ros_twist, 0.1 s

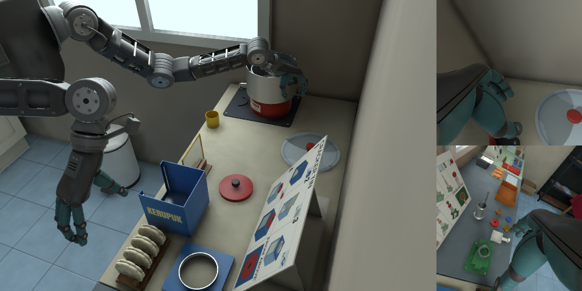R 628 29 394, 5 11 -99, 35 -93 -8, 96, tips 15 -12 123, 21 106 124, 4 106 125, -13 107 122. L 393 816 187, 22 3 -98, -26 -96 -9, 47, tips 15 -16 124, 24 -78 125, 6 -78 125, -10 -40 66. Camera 1111 -12 920, -62 41 -67, 60 79 -7

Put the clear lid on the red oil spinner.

right_twist: {linear: {x: 0.000, y: 0.000, z: 0.000}, angular: {x: 0.00, y: 0.00, z: 0.00}}
right_gripper: {position: 0.096}
right_thumb: {thumb_x: 0.000, thumb_y: 0.000, thumb_z: 0.000}
right_index: {index_x: 0.000, index_y: 0.000, index_z: 0.000}
right_middle: {middle_x: 0.000, middle_y: 0.000, middle_z: 0.000}
right_ring: {ring_x: 0.000, ring_y: 0.000, ring_z: 0.000}
left_twist: {linear: {x: 0.147, y: -0.052, z: -0.142}, angular: {x: -0.15, y: -0.22, z: 0.61}}
left_gripper: {position: 0.047}
left_thumb: {thumb_x: 0.000, thumb_y: 0.000, thumb_z: 0.000}
left_index: {index_x: 0.000, index_y: 0.000, index_z: 0.000}
left_middle: {middle_x: 0.000, middle_y: 0.000, middle_z: 0.000}
left_ring: {ring_x: 0.000, ring_y: 0.000, ring_z: 0.000}
